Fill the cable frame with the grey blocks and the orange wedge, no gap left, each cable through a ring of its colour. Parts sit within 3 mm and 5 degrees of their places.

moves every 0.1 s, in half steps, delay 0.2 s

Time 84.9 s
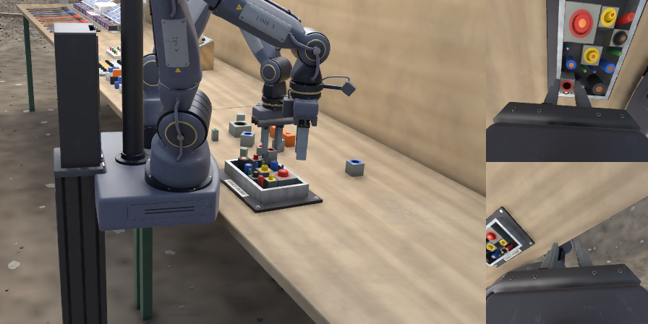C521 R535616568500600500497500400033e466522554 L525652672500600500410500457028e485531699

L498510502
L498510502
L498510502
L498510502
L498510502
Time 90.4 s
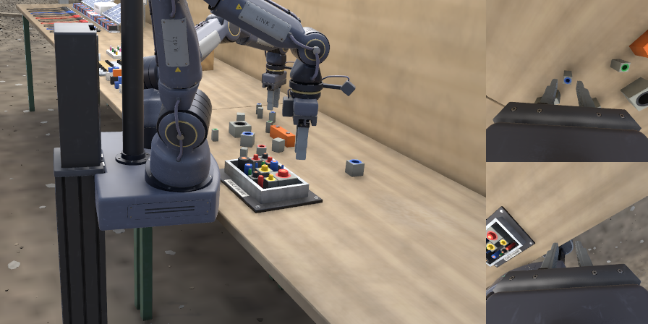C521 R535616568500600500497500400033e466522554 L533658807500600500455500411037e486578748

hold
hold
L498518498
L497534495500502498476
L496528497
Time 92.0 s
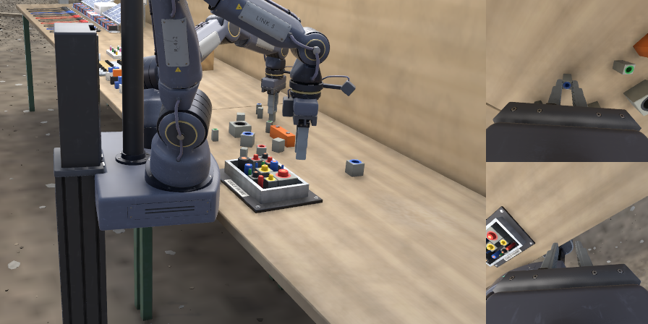C521 R535616568500600500497500400033e466522554 L533660806500600500454500411018e485578748

L499424461500508500500
L499432433500512500500
L497456412500512500500
L497478398500512500500
L498492394500514500500
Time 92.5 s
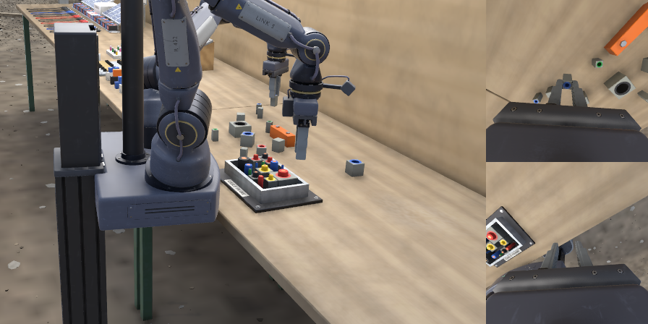C521 R535616568500600500497500400033e466522554 L533643793501600500447500415018e480558741

L499498392500514500500
L498500394500514502500
L498498394498514502500
L498498396498512500500
L498498396500512500500
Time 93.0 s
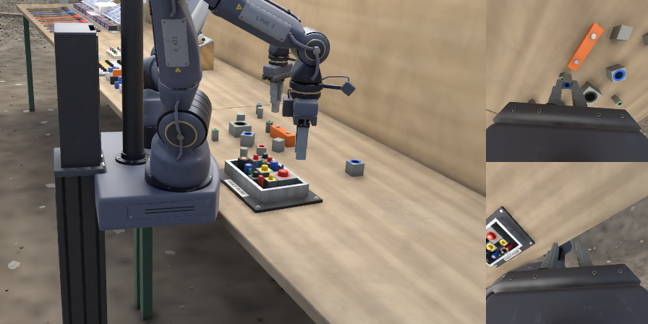C521 R535616568500600500497500400033e466522554 L533642767500600501438501422018e476545732

L498498396500514500500
L498498394498514500500
L500498396498512500500
L500500394500512500500
L498498394500514500500
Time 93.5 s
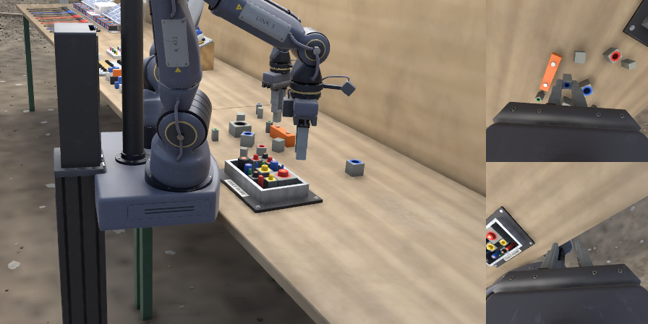C521 R535616568500600500497500400033e466522554 L533642739501600500429501430018e473536723

L498498394500514502500
L498498396500514500500
L498500396498512500500
L498498396498512500500
L498498394500514500500
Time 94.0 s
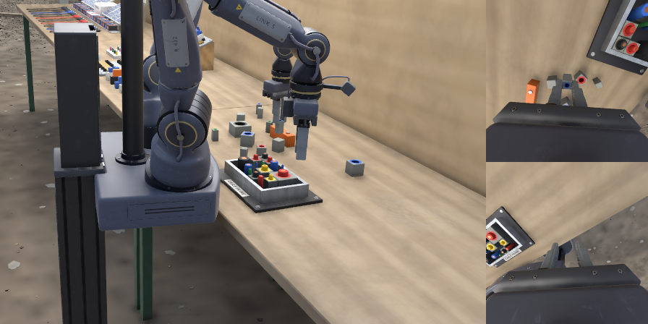C521 R535616568500600500497500400033e466522554 L533642707500600500420501440018e474531713

L498500394500514500500
L497500398498512500500
L497498398498512500500
L497498398500514500500
L498500406500512500500
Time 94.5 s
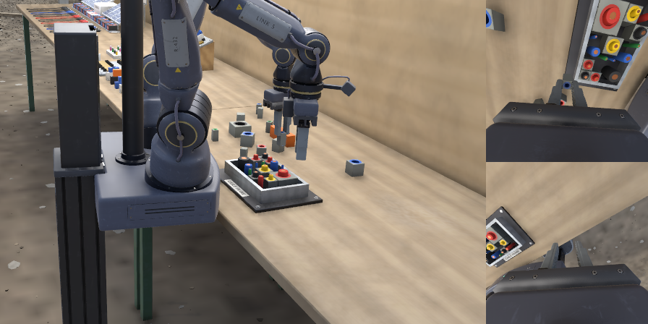C521 R535616568500600500497500400033e466522554 L533642679501600500413501451018e481530704

L500504418500510500500
L498508436
L499510455
L498512477498500500500
L499512494
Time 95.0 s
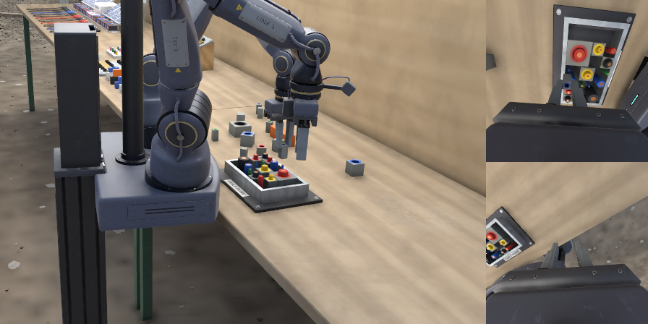C521 R535616568500600500497500400033e466522554 L533644659500600501410501457018e487531695

L498508502
hold
hold
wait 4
L497500504
hold
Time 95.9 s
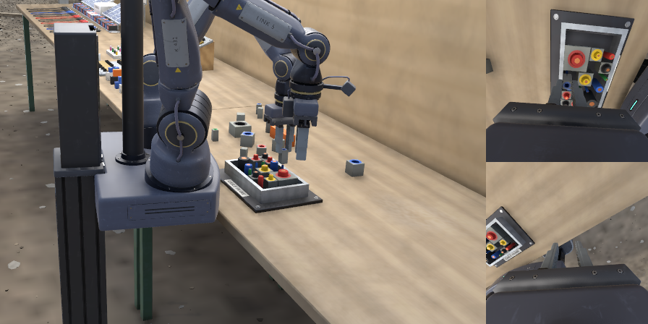C521 R535616568500600500497500400033e466522554 L533646658500600500410500457018e490533693

hold
hold
L498500500
L500504500
L500508500
L498510502
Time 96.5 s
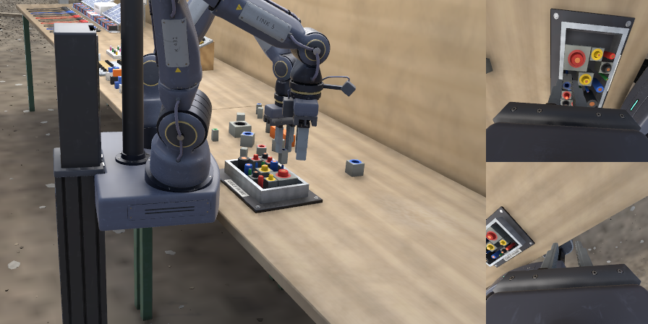C521 R535616568500600500497500400033e466522554 L533646658500600500410500457018e490533693

L498508502
L498508500
L498510502
L498510502
L498510502
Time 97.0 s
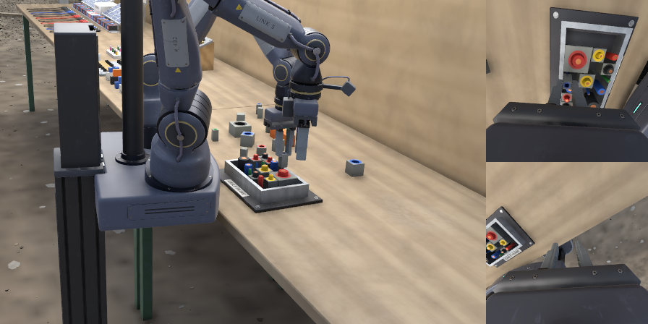C521 R535616568500600500497500400033e466522554 L533649658500600500410500457018e491534693

L498510502
L498510500
L498510500
L498510502
L498508502
